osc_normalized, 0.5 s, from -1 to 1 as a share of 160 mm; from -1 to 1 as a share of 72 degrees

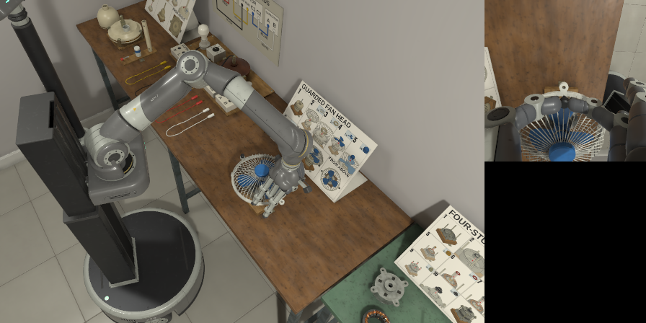R 612 -238 196, -5 -1 -100, -94 -35 5, 8, tips 0 -18 157, 30 98 175, 0 14 160, -30 102 174. Base. Camera 290 -921 1388, 15 58 -80, 97 -25 0

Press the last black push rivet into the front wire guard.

[0.001, -0.004, -0.090, 0.000, 0.000, 0.000, 1.00, 0.000, 0.000, 0.000, 0.000, 0.000, 0.000, 0.000, 0.000, 0.000, 0.000, 0.000, 0.000, 0.000, 0.000, 0.000]
